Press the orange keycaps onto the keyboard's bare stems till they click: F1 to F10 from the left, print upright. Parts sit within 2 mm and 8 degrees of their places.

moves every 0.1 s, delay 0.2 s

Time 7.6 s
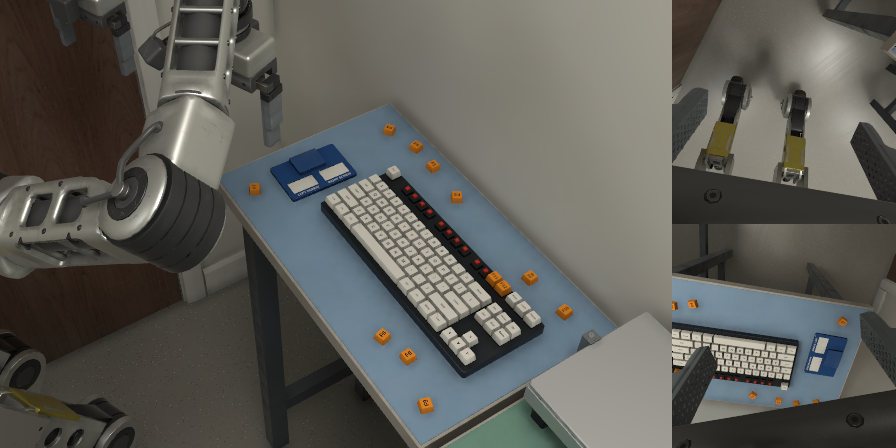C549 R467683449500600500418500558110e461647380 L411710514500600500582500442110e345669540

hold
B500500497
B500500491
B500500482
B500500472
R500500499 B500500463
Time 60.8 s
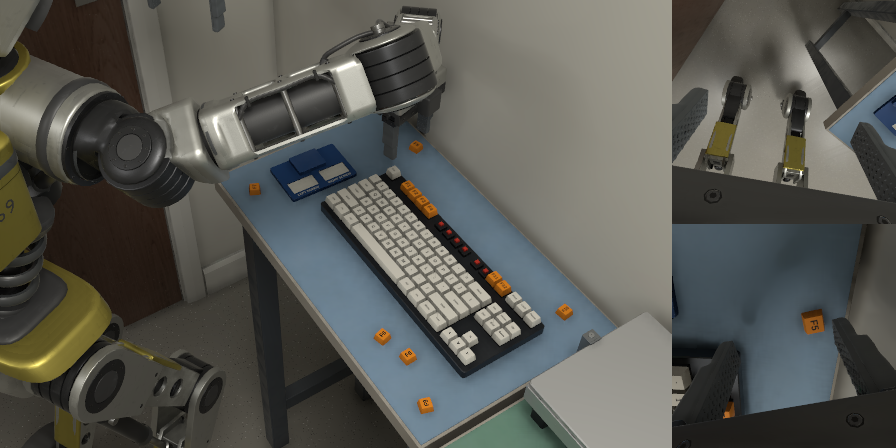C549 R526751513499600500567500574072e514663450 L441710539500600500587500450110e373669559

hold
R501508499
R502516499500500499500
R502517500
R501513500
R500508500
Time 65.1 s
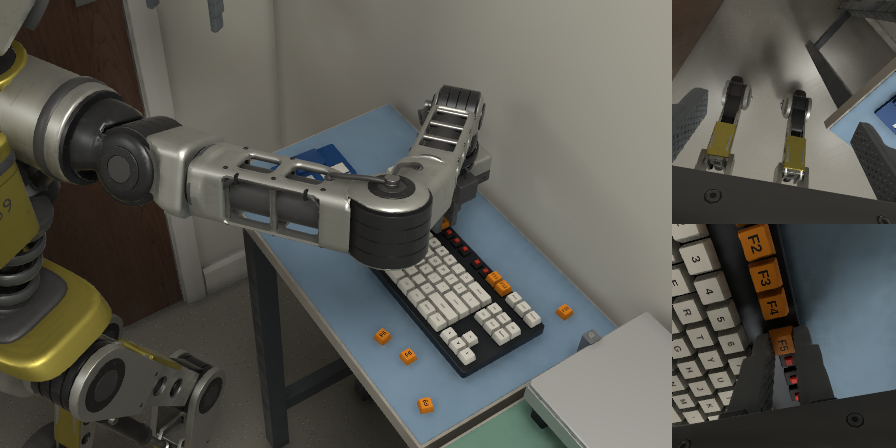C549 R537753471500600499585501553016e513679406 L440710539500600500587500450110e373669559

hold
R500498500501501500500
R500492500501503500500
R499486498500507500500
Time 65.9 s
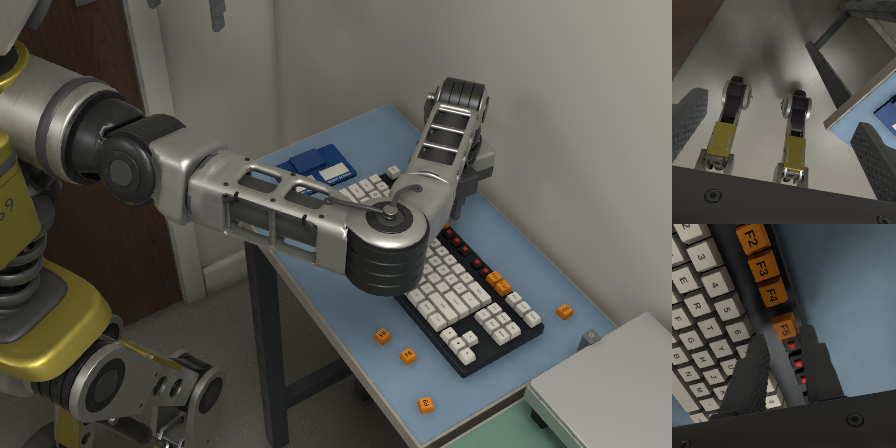C549 R537748469499600500591501541024e511689402 L441710539500600500587500450110e373669559

R485498444499535500500e462534466
R484500439499533500500e458517461
R485501439499533500500e455508461
R485503440499534500500e453510468
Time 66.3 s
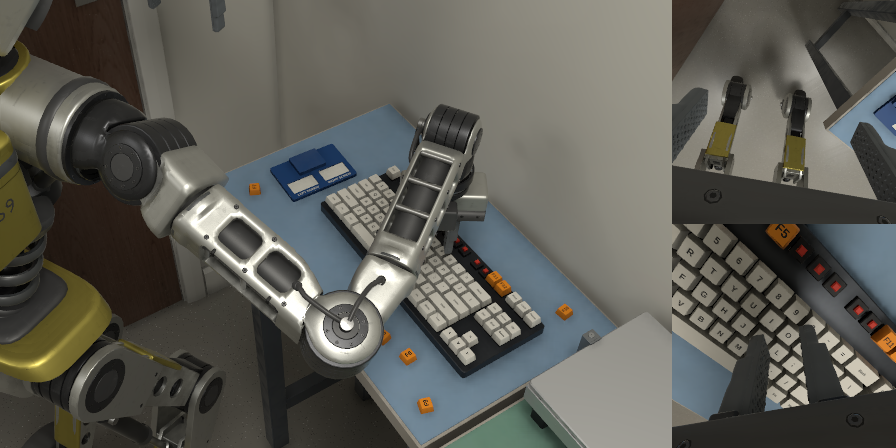C549 R532745450499600502600501491024e497711389 L441710539500600500587500450110e373669559

R486506445499535500500
R489511457499535500500
R493512471499531500500
R496510485499522500500
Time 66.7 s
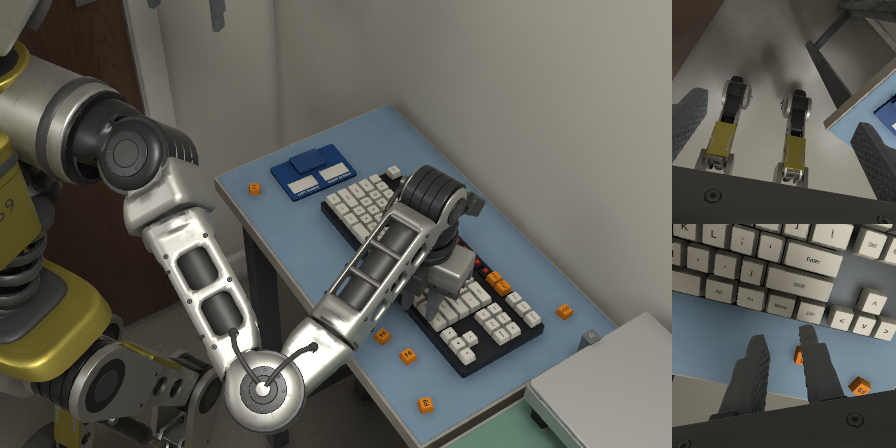C549 R525747424500600502582501443024e477717376 L441710539500600500587500450110e373669559

R498508495500513500500
R500504499500506500500
hold
hold
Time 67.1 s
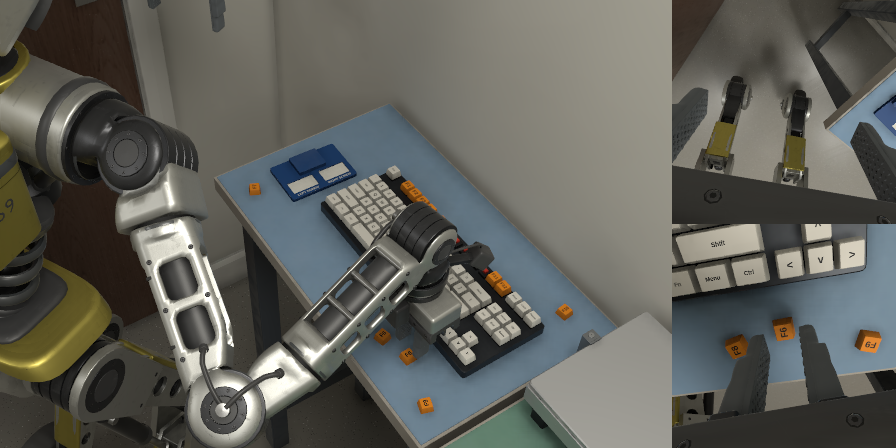C549 R523751416501600501558501418024e469721374 L441710539500600500587500450110e373669559

R499508500499499501500
R498516500
R499517500
R499513500
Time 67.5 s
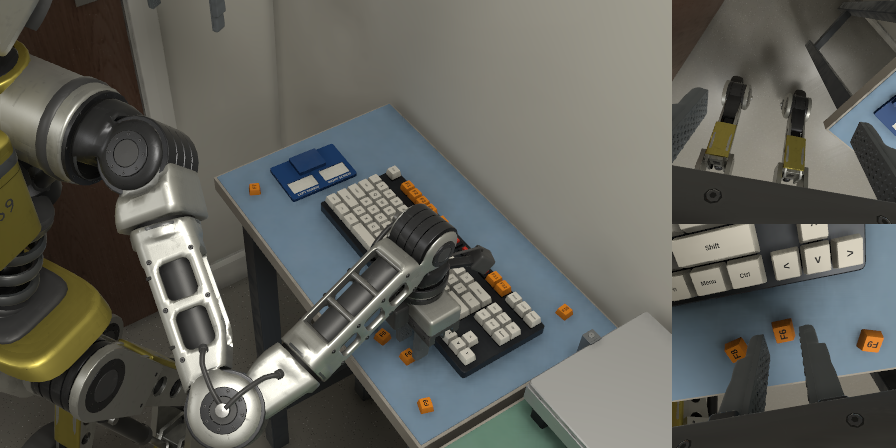C549 R523753416500600501557500418024e469721374 L441710539500600500587500450110e373669559

R500508500
R501503500500499500486
hold
R500500500500500500500
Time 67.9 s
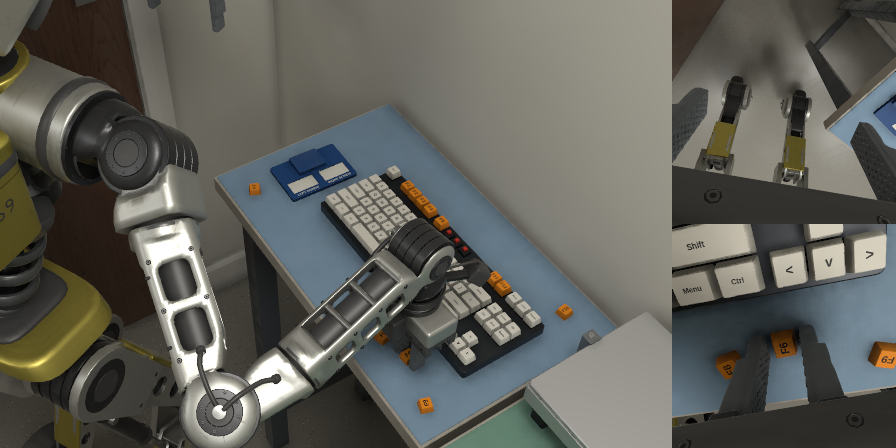C549 R523758416500600500557500418024e467722374 L441710539500600500587500450110e373669559

hold
R500499500
R500492500
R500483502500502500500
R502471506500514500500e515491501
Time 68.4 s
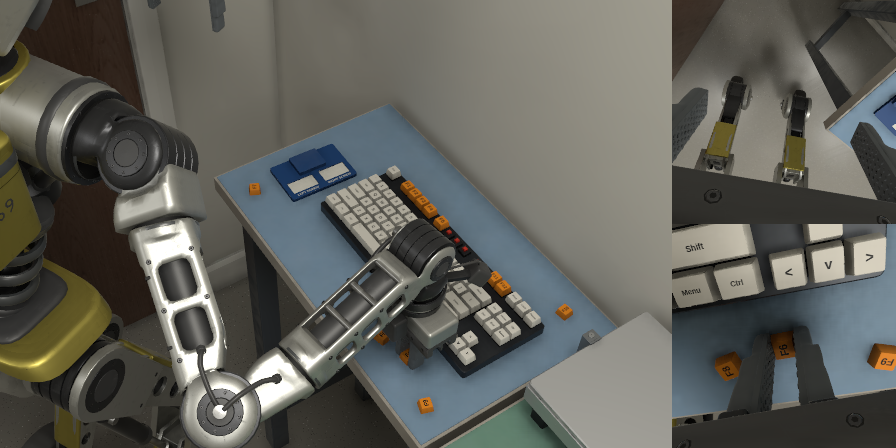C549 R523758416500600500557500418017e467722374 L441710539500600500587500450110e373669559

R505465514500528500500e524485503
R509470527500535500500e533479506
R513479539500536500490e540477512
R516488546500535501500
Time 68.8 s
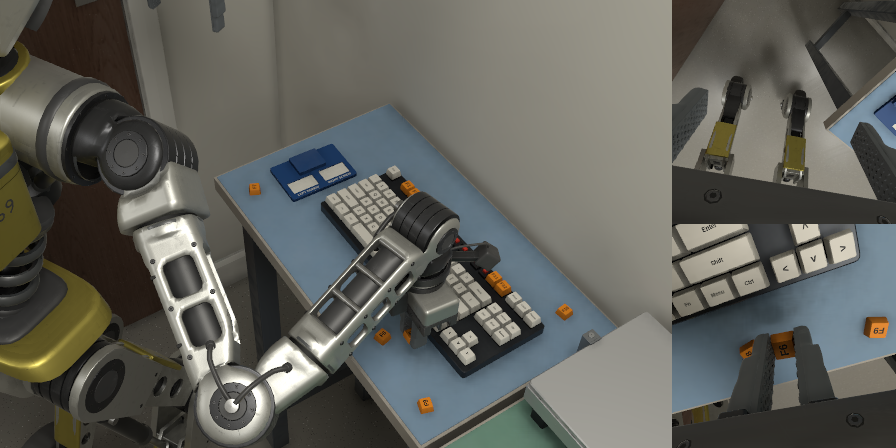C549 R524747419500600500538500408017e473718375 L441710539500600500587500450110e373669559

R517493550500533500500
R517497550500532500500
R517500550501532500500
R517505549501533499500
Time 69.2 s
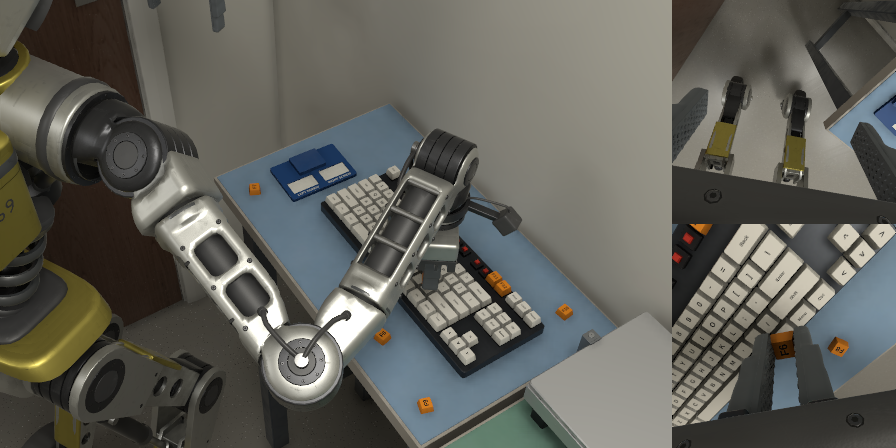C549 R531741439499600499487499401016e492709383 L441710539500600500587500450110e373669559

R516509546501535499500
R512514536501535500500
R509516524501531500500
R505515512501523499500
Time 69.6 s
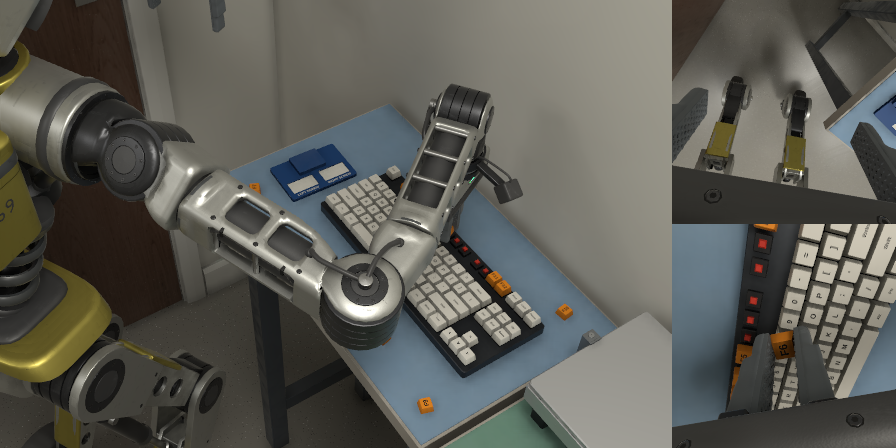C549 R538742460500600500441499419016e507695395 L441710539500600500587500450110e373669559

R501511504501514500500
R500506501500506500500
R500502500500502500500
hold
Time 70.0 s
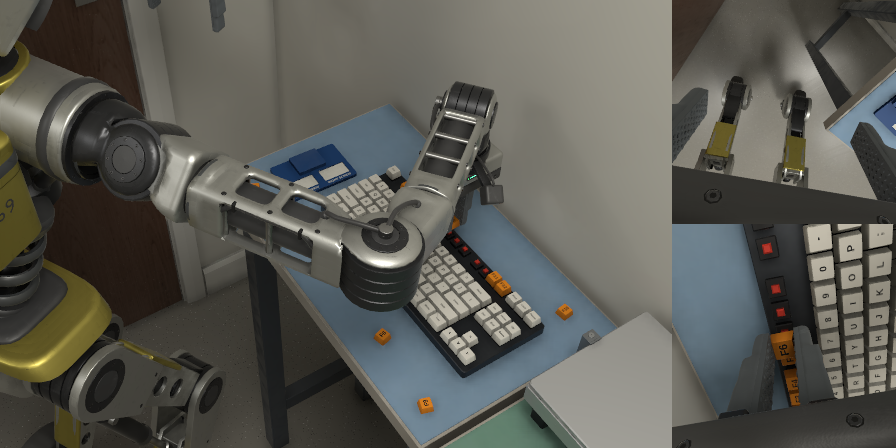C549 R540748466500600500417500445016e510689401 L441710539500600500587500450110e373669559

hold
R500506500502501498500
R499511501503501497500
R498511501
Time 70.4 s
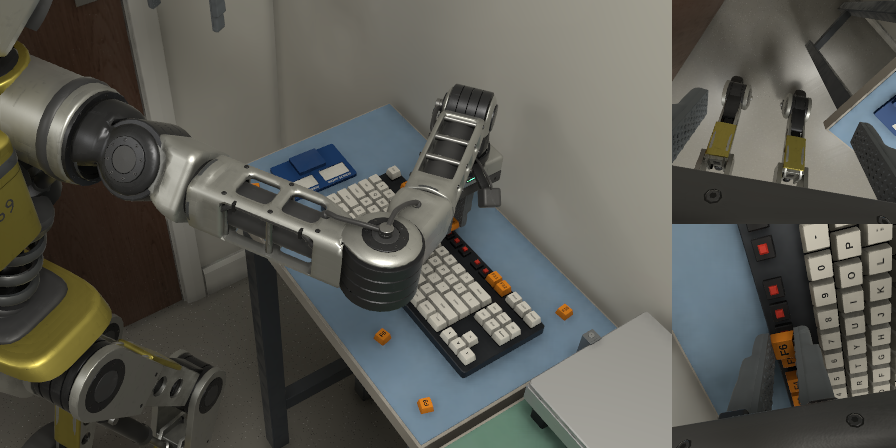C549 R540749466500600500416500446016e510689401 L441710539500600500587500450110e373669559

R499510500
R500511500
R500513499
R500514499
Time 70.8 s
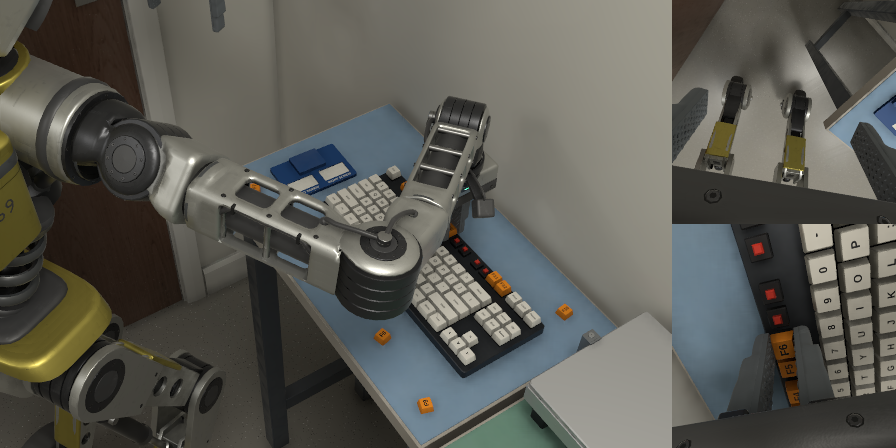C549 R540753467503600503415504447016e509690399 L441710539500600500587500450110e373669559

R500513499500501501500
hold
hold
R500507499
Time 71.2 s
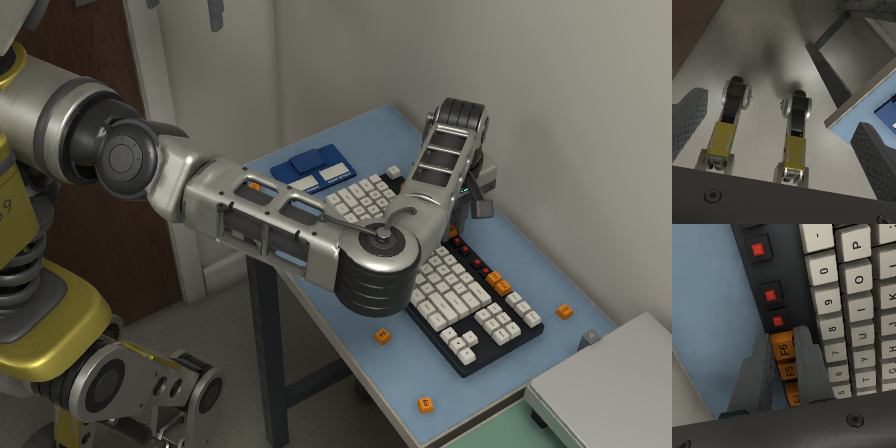C549 R540753467504600503415505447016e510690400 L440710539500600500587500450110e373669559

R500501500500500501510
R500500500500500501507
R500498500
R499491500501497500500
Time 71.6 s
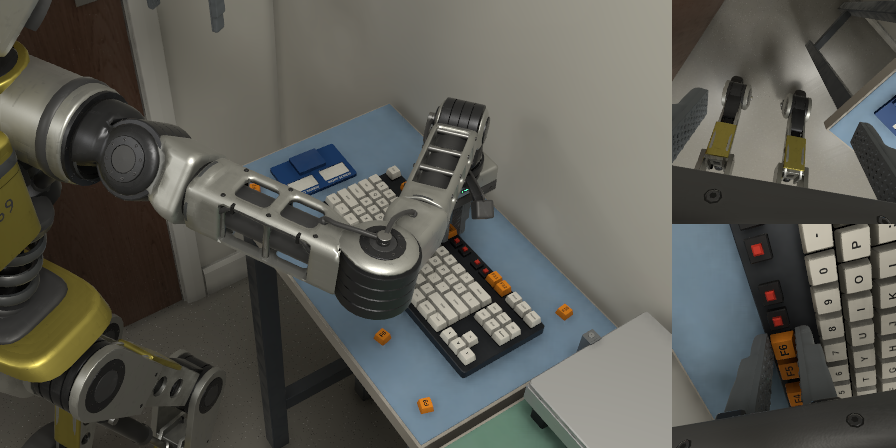C549 R540753467503600503415504447027e509691399 L441710539500600500587500450110e373670559

R498486501501492500500
R492485503500476500500
R483486506499460500500
R471489511499453500500
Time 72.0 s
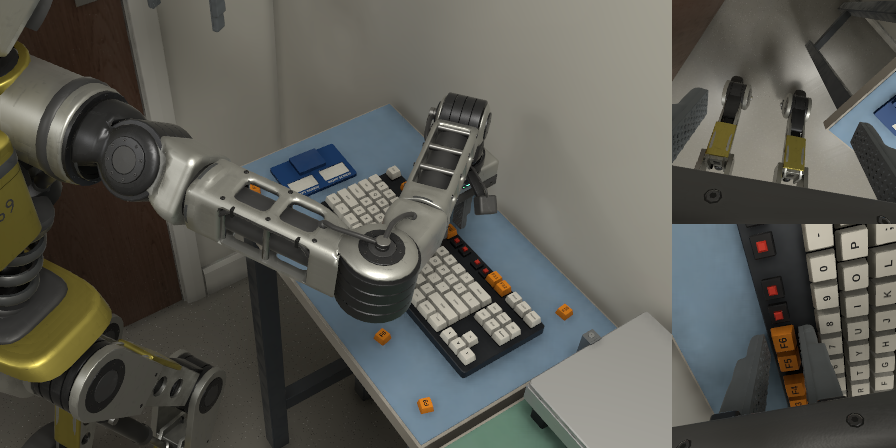C549 R540750467502600504418504443023e509691399 L441710539500600500587500450110e373669559

R460492515499452500500
R452495517499455500500
R449497518499459500500
R447499518499461501500
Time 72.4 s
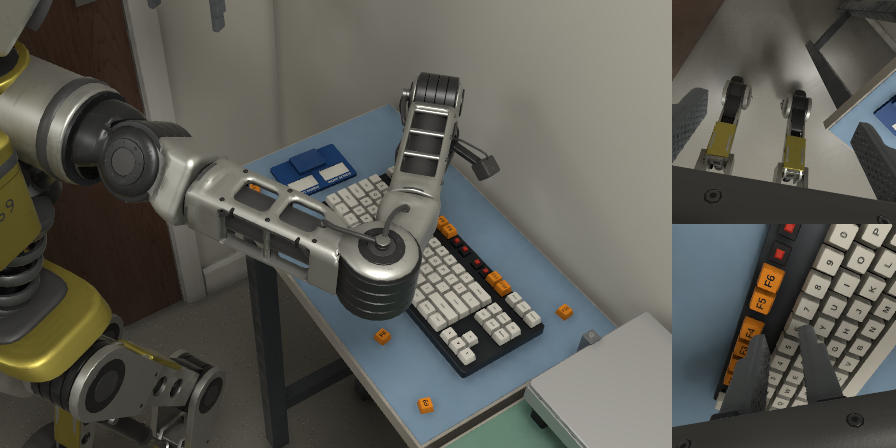C549 R528745471500600503471503404023e510690400 L441710539500600500587500450110e373669559

R446500519499462501500e511474526
R446500520500463500500e510471534
R446502520500463500500e509467542
R447502520500461500500e505461551
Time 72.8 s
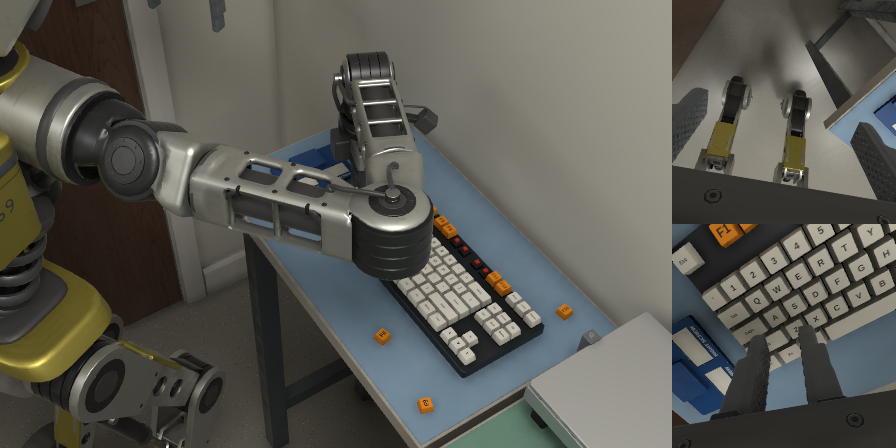C549 R505744479499600501531501405023e513681408 L441710539500600500587500450110e373669559

R448504520500459501500e499462559
R452506518500457500500e492463562
R457509516500455500500e488473560
R468511512500457500500e490488547
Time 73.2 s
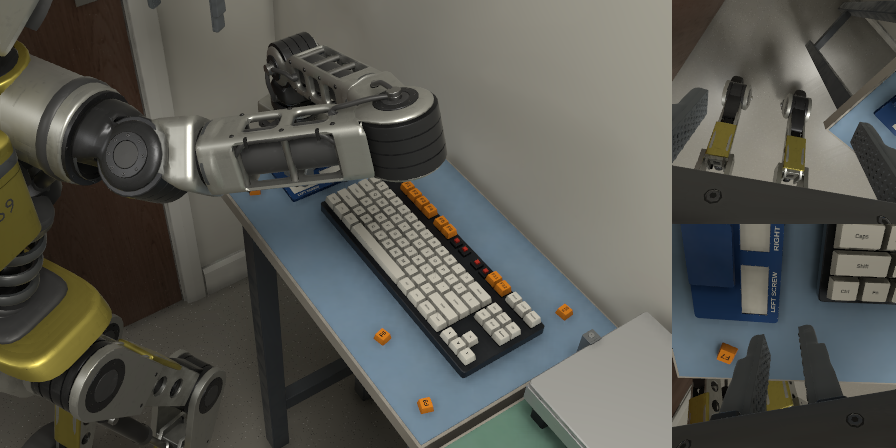C549 R482745488499600499579500439023e516665430 L441710539500600500587500450110e373669559

R481512508500462500500e494499531
R491510505501473500500
R496507503501484501500
R499503501500493501500
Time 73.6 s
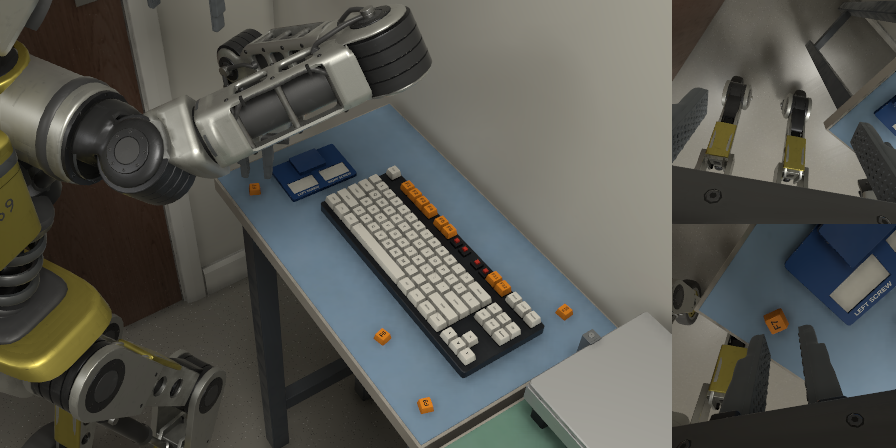C549 R468750493501600498600499498023e512657451 L441710539500600500587500450110e373669559

R501501500500498500500
hold
hold
R500507501501501500500
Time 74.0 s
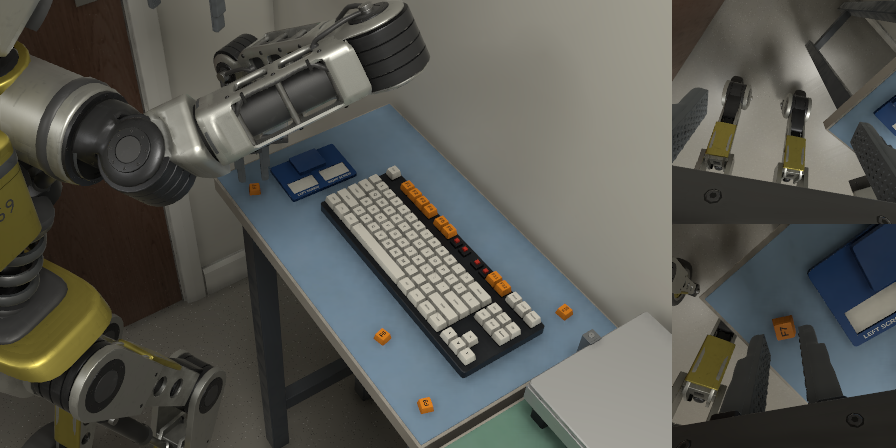C549 R467751493501600499599500514023e511658453 L441710539500600500587500450110e373669559

R500515501502501501500
R500516500501500501500
R500513500
R500508500
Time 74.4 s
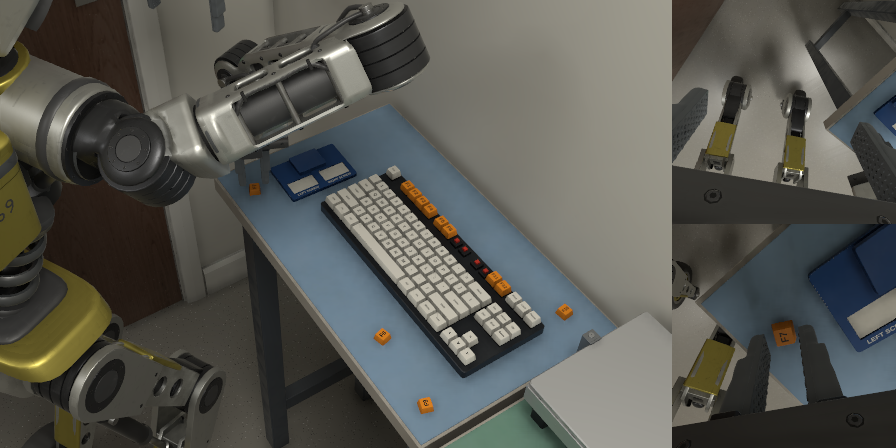C549 R467755494500600500599500513023e512660454 L441710539500600500587500450110e373669559

R500503500500500500487
hold
hold
hold
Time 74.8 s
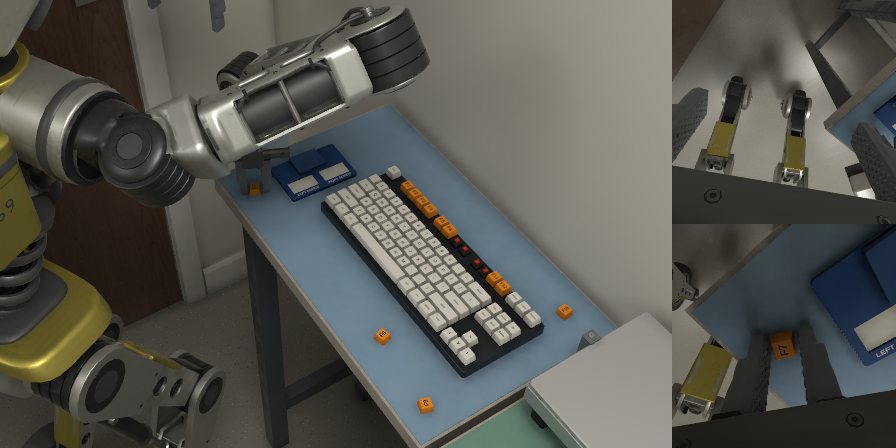C549 R467758494500600500599500513016e512662456 L441710539500600500587500450110e373669559

R500499500
R500492500
R501482500500503500500
R505473498500517500500
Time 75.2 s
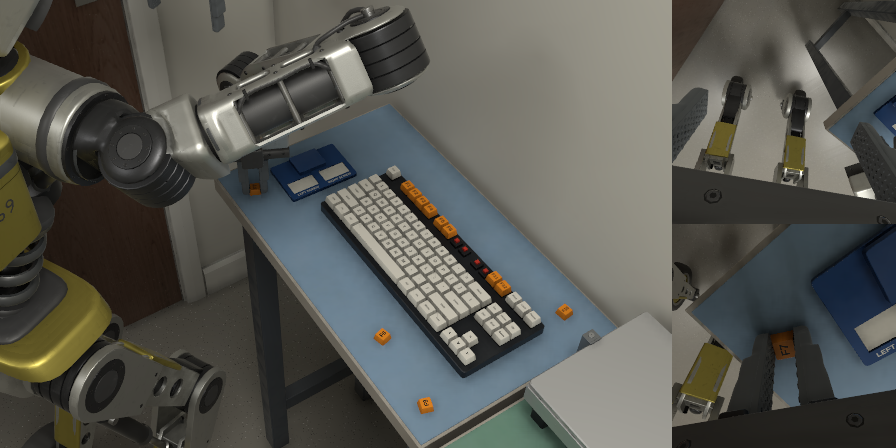C549 R467758494500600500599500513016e512662456 L441710539500600500587500450110e373669559

R511469496500533500500e503490469
R522471491500542500500e505497458
R532477486500544500490e505504450
R540485483499542500500e505514447
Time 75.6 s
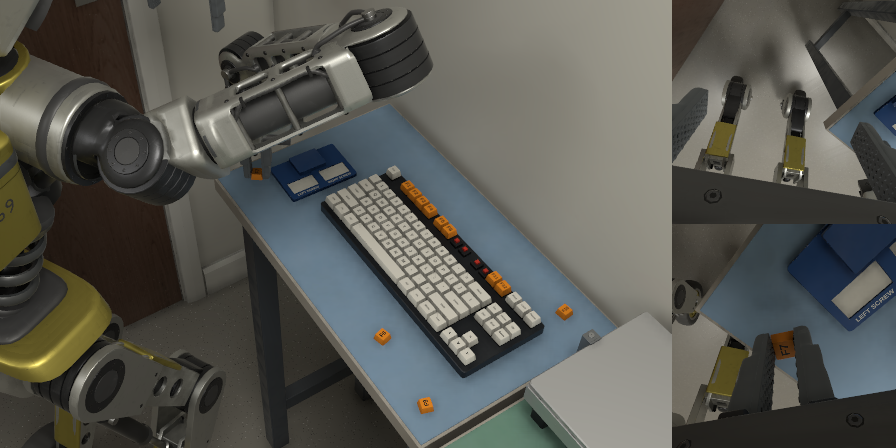C549 R469748493500600501599500487016e512657447 L441710539500600500587500450110e373669559

R546490482499539500500e503524446
R549493481499537499500e501531449
R551495480499535499500
R552498480499534499500
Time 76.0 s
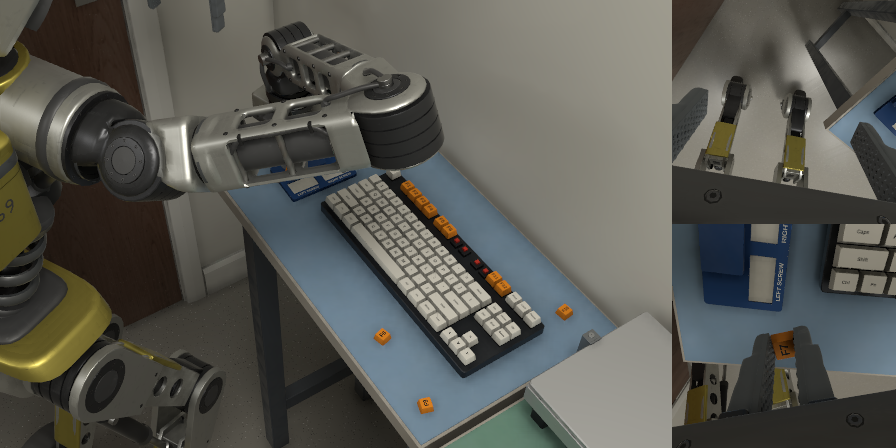C549 R486740486499600501572501431016e514663423 L441710539500600500587500450110e373669559

R552500480499534499500
R552501479499534499500
R551503479499534499500
R550505479499536499500
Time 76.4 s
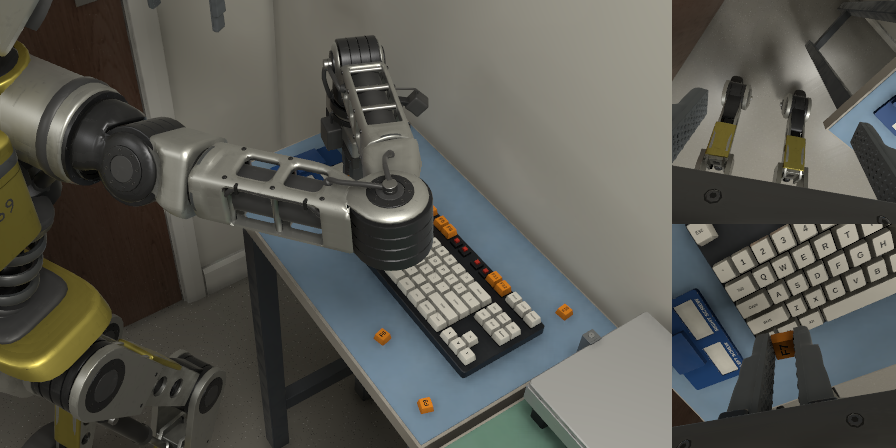C549 R507738477500600501527501404016e512681405 L441710539500600500587500450110e373669559

R549506480499538499500
R546509481499541499500e497507496
R541512484499543499500e499500498
R530515488499540498500e500500500
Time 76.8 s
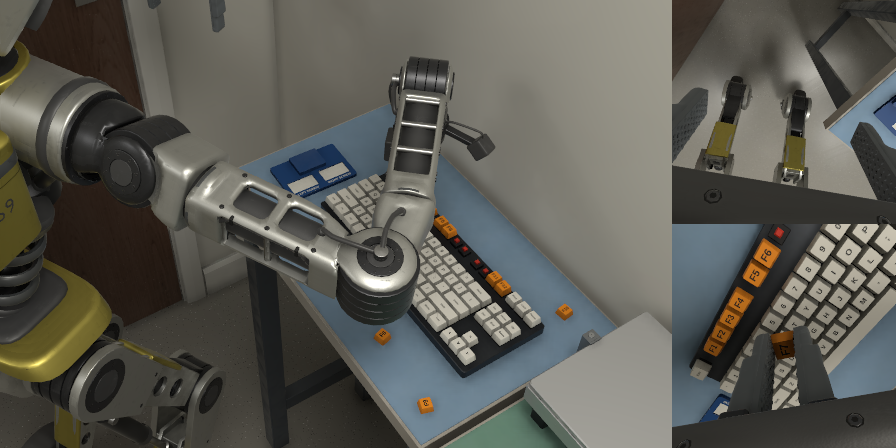C549 R528740468499600500473500404016e509694399 L441710539500600500587500450110e373669559

R519516493499535499500e500499500
R510514496500525499500e500499500
R504508499500515499500
R501504500500507500500
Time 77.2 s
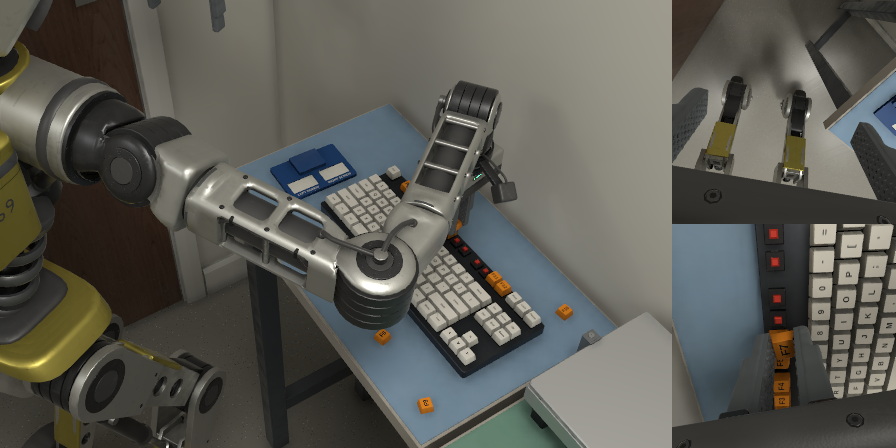C549 R541746463499600499423499436016e509695399 L441710539500600500587500450110e373669559

R500501500
hold
hold
R500505500500499500500
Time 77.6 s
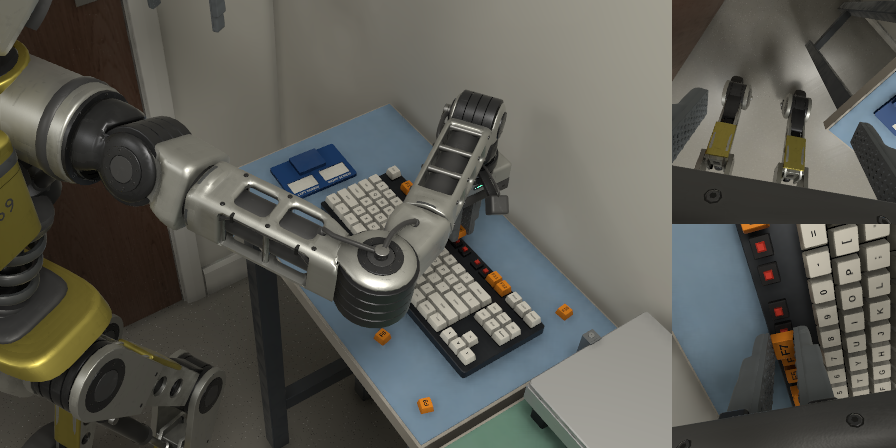C549 R542749463500600500415500447016e509694399 L441710539500600500587500450110e373669559

R500510500
R500511499500499500500
R500510499
R500511500
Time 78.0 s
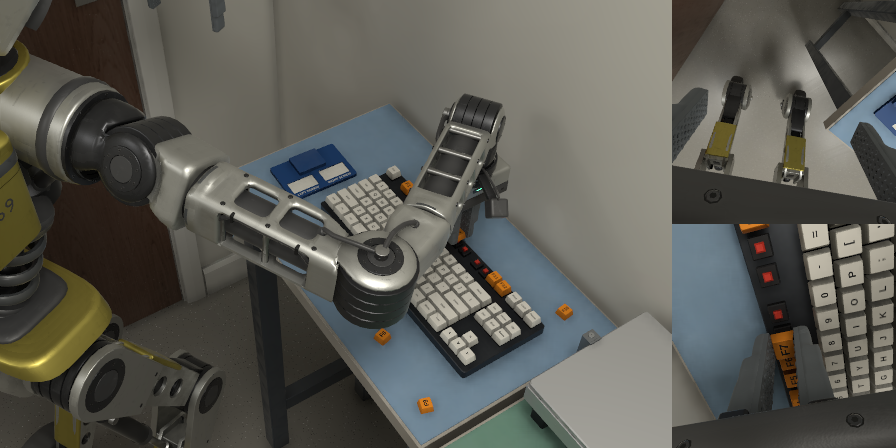C549 R542751463500600500415500447016e509694399 L441710539500600500587500450110e373669559

R500512500
R500512499
hold
hold
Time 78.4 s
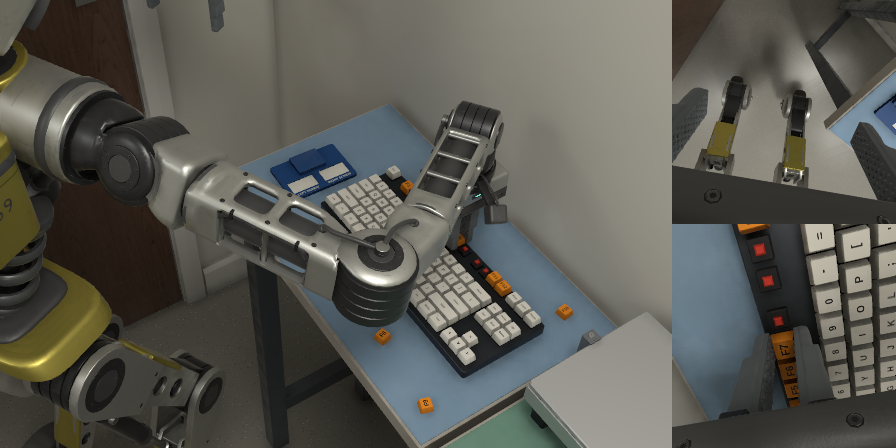C549 R543753463501600500416500446016e509693399 L440710539500600500587500450110e373669559

hold
R500506500
R500501499500500501510
R500500500501500501508
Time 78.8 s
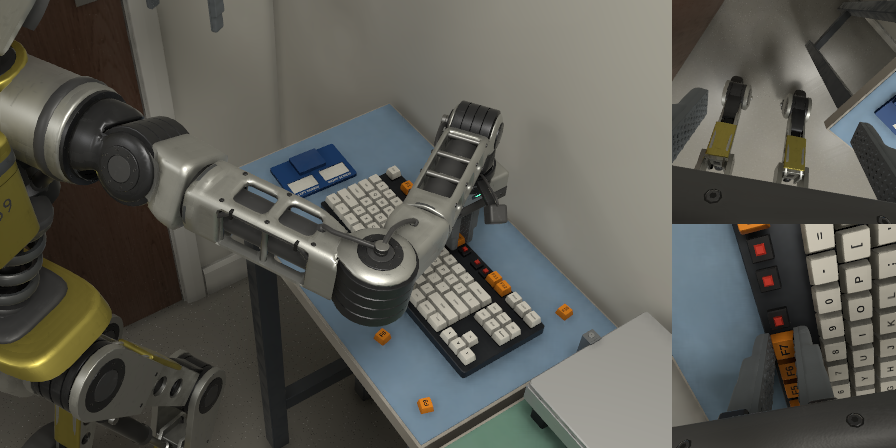C549 R543753463500600500416500446016e509694399 L440710539500600500587500450110e373669559

R500498500
R499492500500497500500
R498486499500491500500
R493485491500475500500
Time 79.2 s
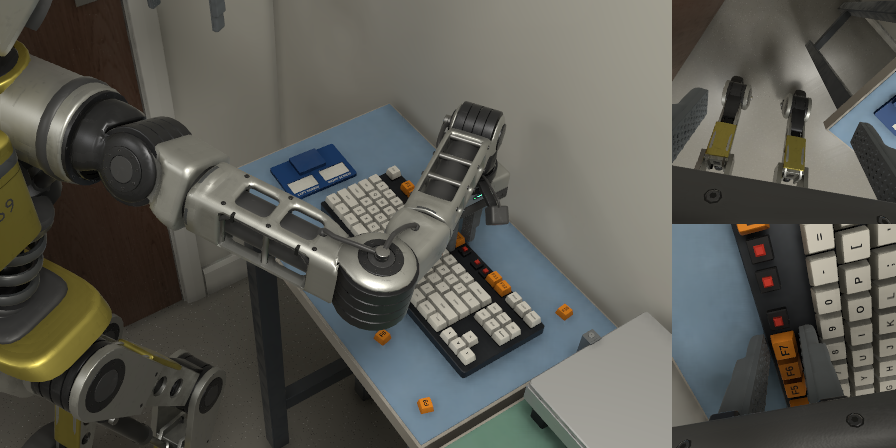C549 R542752462499600500416499446024e509695399 L441710539500600500587500450110e373669559

R486488480500460500500
R478493469500454500500e475535477
R471496460500454500500e468523468
R467499454500456500500e462516465
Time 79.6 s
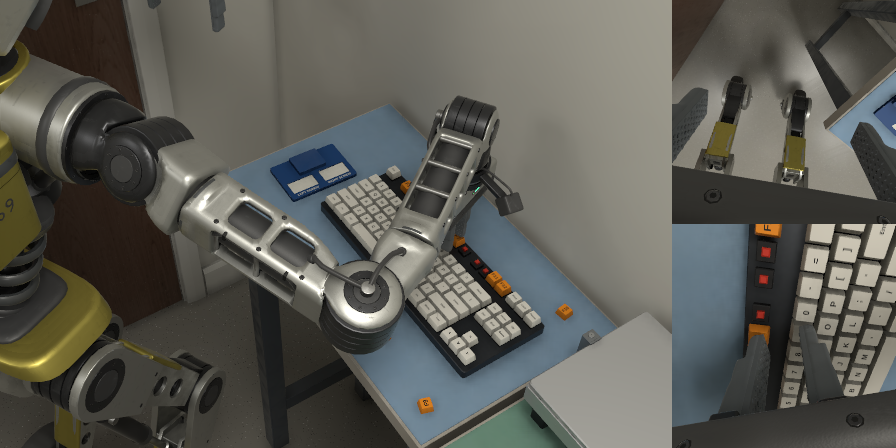C549 R538747457499600500447500415024e505702396 L441710539500600500587500450110e373669559

R467500453499457500500e457517466
R468503455499456500500e454516470
R470506459499455501500
R476509468499457501500
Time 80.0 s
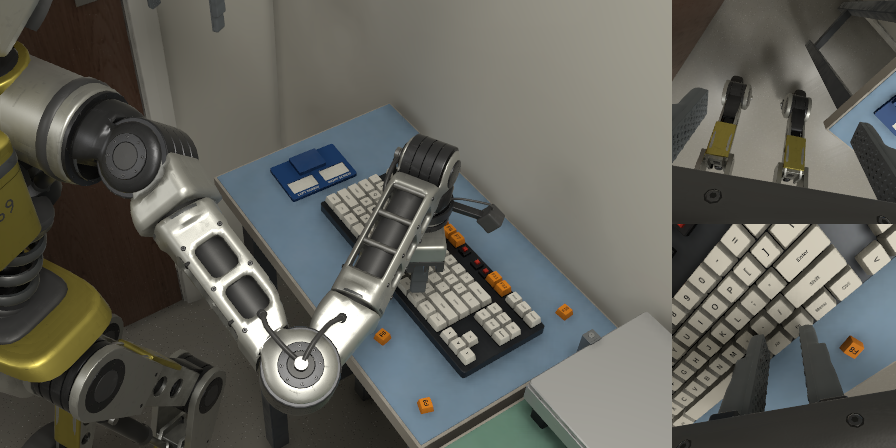C549 R524746437500600500511500401024e489712381 L441710539500600500587500450110e373669559

R484511479499462500500e471505488
R492510489500472500500e483504495
R497508496500483501500
R500504499500492501500
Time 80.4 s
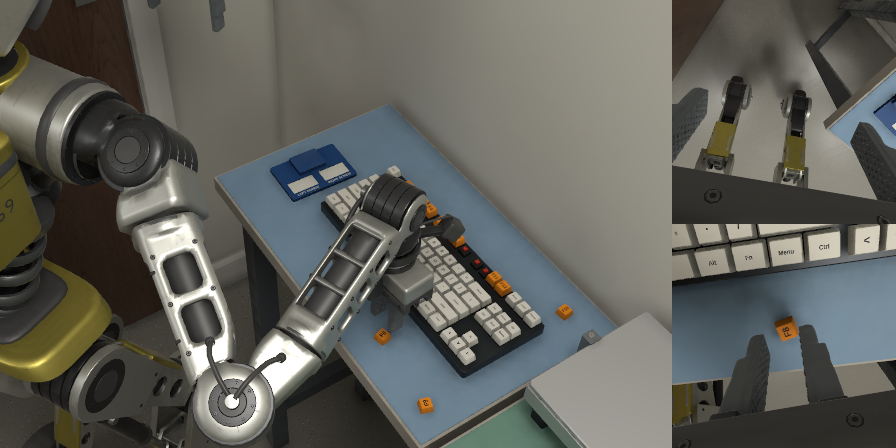C549 R515750425500600499565499424024e471716373 L441710539500600500587500450110e373669559

hold
hold
hold
R500508501500500499500
R500516501
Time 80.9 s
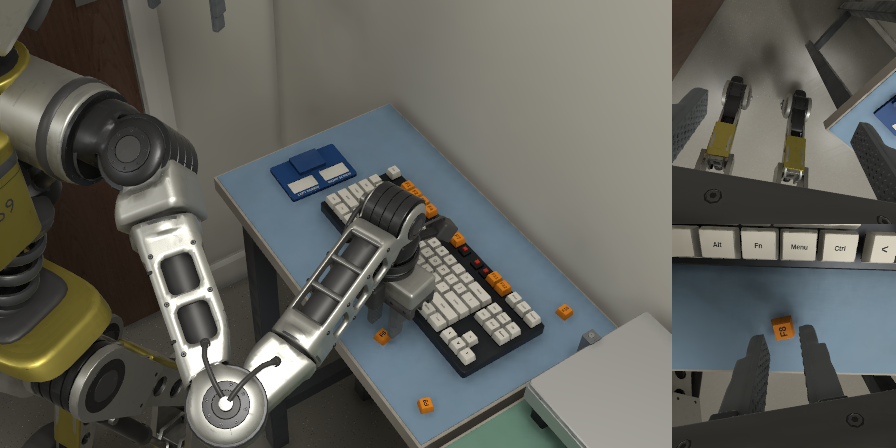C549 R515751424499600499573500432024e470716372 L441710539500600500587500450110e373669559

R499516501
R499513500
R500508500
R500503500501500500487
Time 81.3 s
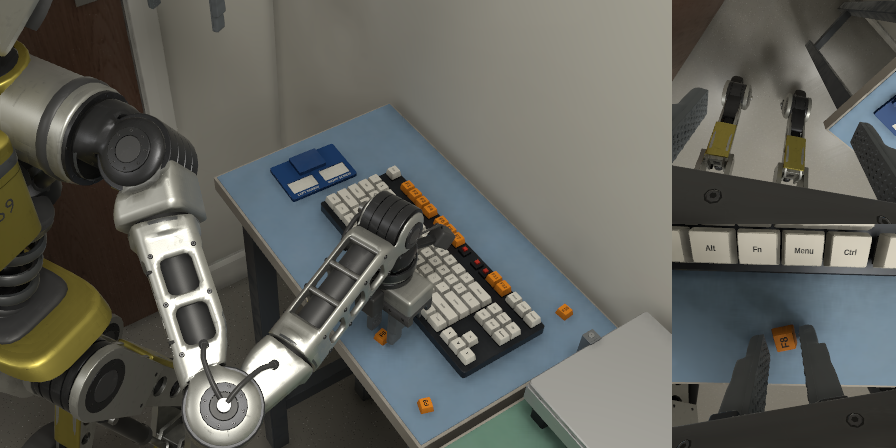C549 R514756425500600499573499432024e468717372 L441710539500600500587500450110e373669559

hold
hold
hold
R500499500500500500494
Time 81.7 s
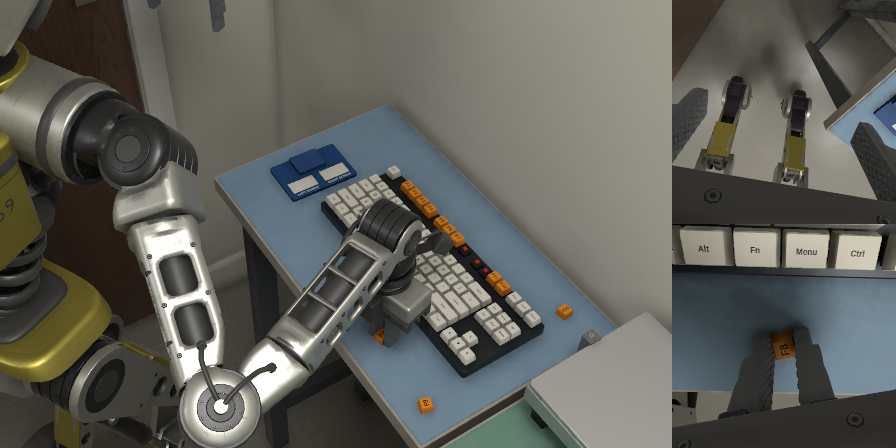C549 R514758425500600500573500432017e467717372 L441710539500600500587500450110e373669559

R500492500
R501483501500503500500
R504473505500516500500
R508467509500529500500
R515471517500538500500
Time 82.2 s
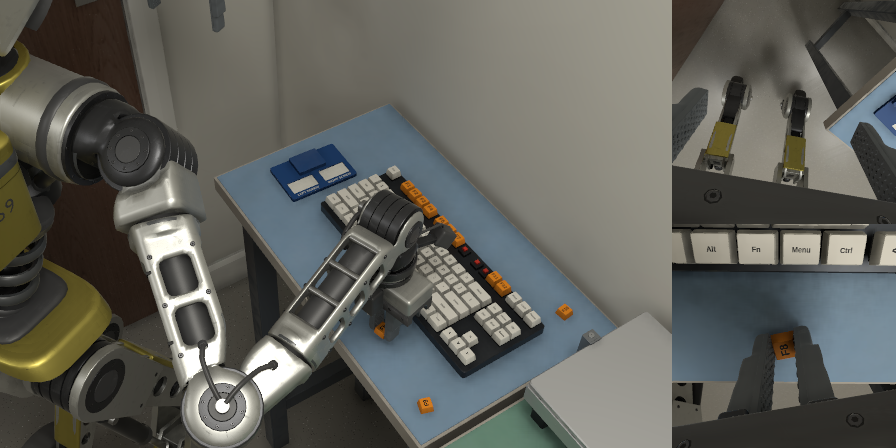C549 R515753425500600500570500428016e468717372 L441710539500600500587500450110e373669559

R523479526500541501490e542486517
R529487532499540501500e544479519
R531493535500539500500e541478522
R532497537500539499500
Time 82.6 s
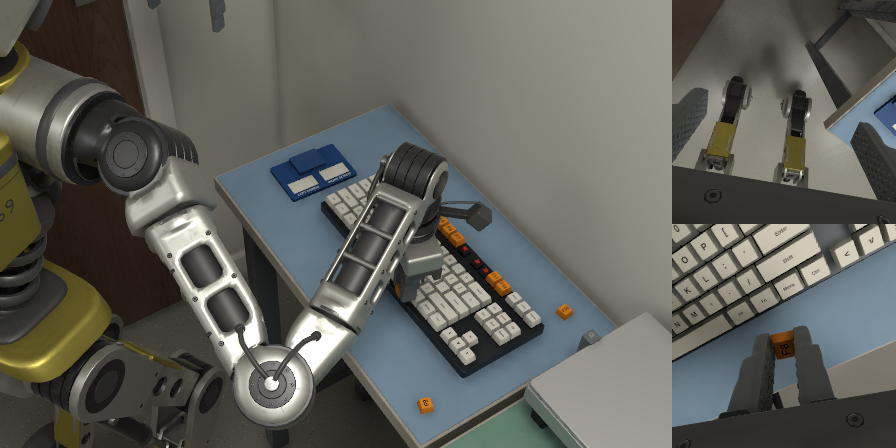C549 R523742434500600500521500402016e482714378 L441710539500600500587500450110e373669559

R532501537500539499500
R531505535501540499500
R528509531501541499500
R520514523501538500500
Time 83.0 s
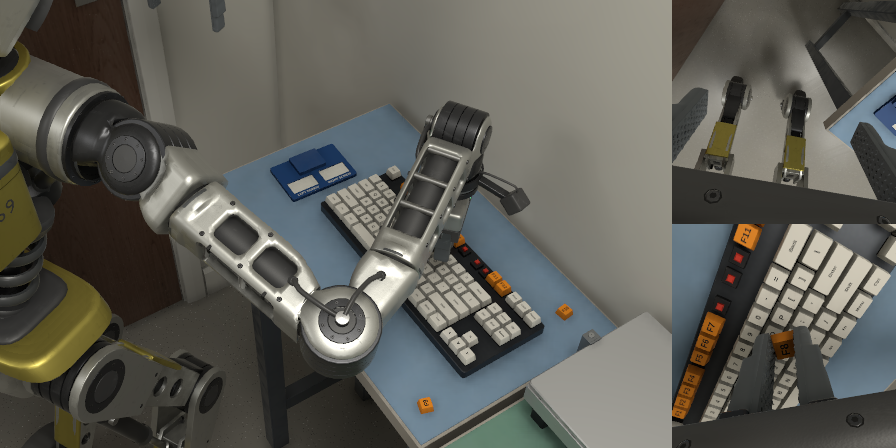C549 R537741450500600499463499407016e499704388 L441710539500600500587500450110e373669559

R513516515501533500500
R506514507501524500500
R502510502500514500500
R500505501500507500500
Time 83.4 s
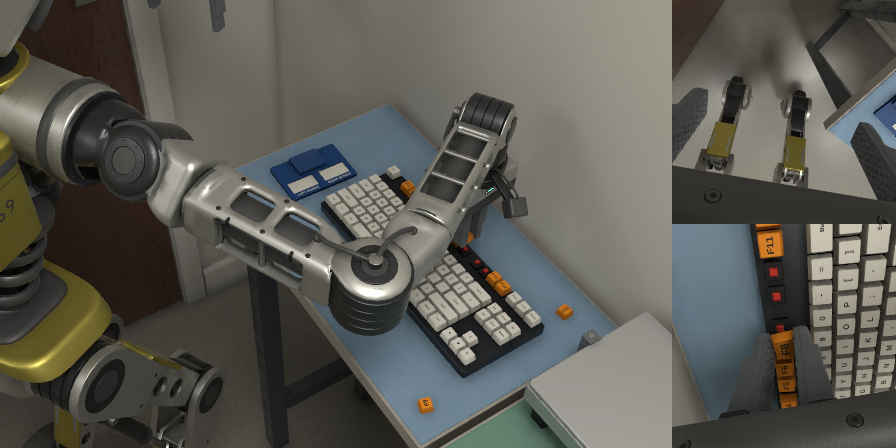C549 R545747458499600500421499439016e507694397 L441710539500600500587500450110e373669559

hold
R500500500
hold
R500501500
R500506499499500501500
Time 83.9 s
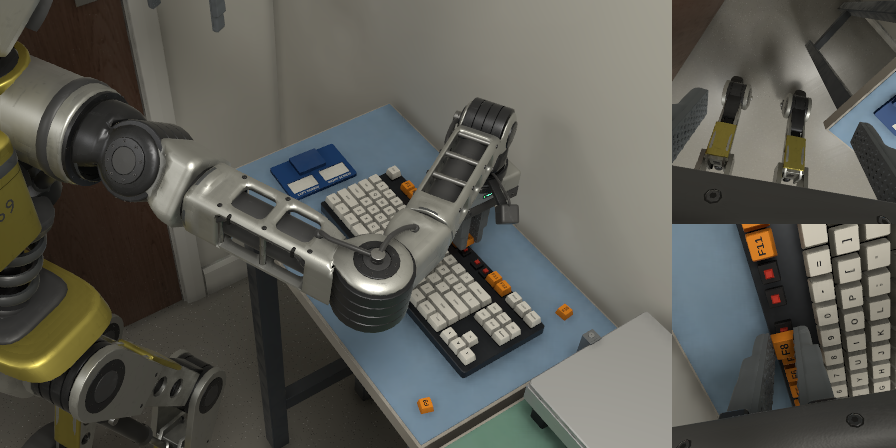C549 R545748459499600500415500447016e508693397 L441710539500600500587500450110e373669559

R500511499499500502500
R500511499
R500510500
R500510500
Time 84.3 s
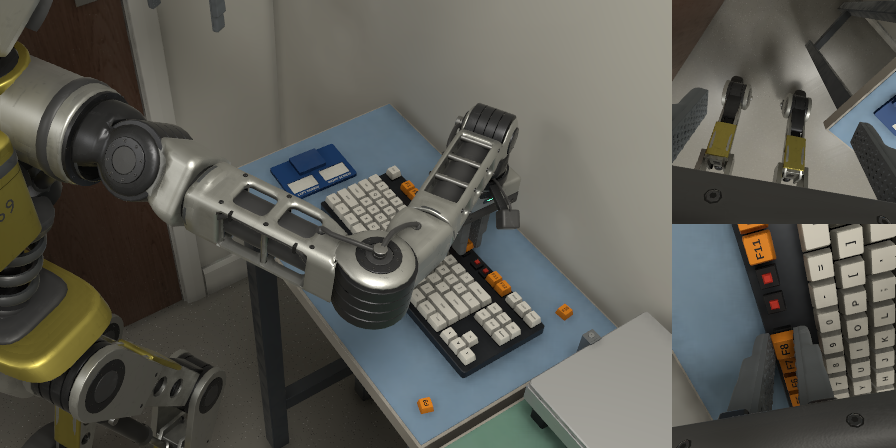C549 R545752459498600499415497447016e508693398 L441710539500600500587500450110e373669559

R500513500
R500514499
hold
R500513499500500501500
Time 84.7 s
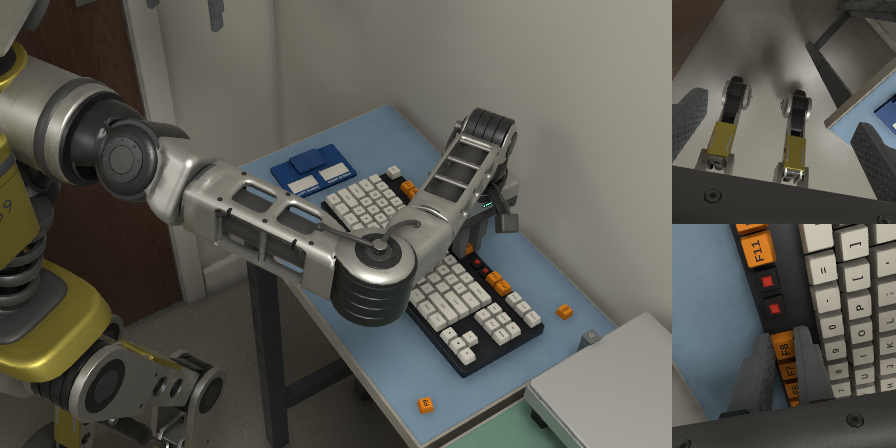C549 R545753459498600499415498447016e509692398 L440710539500600500587500450110e373669559

hold
R500512500
R500507500
R500502500500500501510
R500501500500500500508
hold
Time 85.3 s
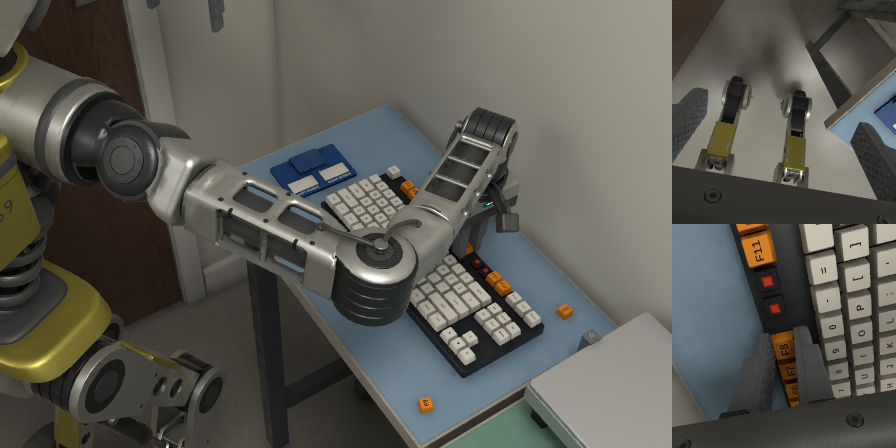C549 R545753459498600499415497447016e509692398 L440710539500600500587500450110e373670559

R500501500501500500500
hold
hold
R500499500
